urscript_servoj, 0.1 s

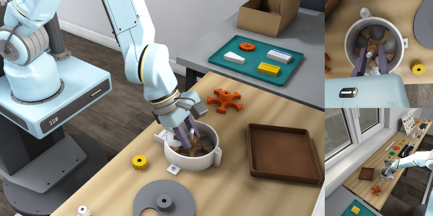R joints -19 34 -26 112 71 17 105, 628 -1 39, 53 2 -85, 2 -100 -1, 26. Torso joints 362. Camera 857 -409 518, -45 62 -64, 81 59 0
servoj([-0.3292, 0.5901, -0.4537, 1.9584, 1.2323, 0.3047, 1.8351])
rq_move(161)
set_torso([0.362])

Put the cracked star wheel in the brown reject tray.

rq_move(209)
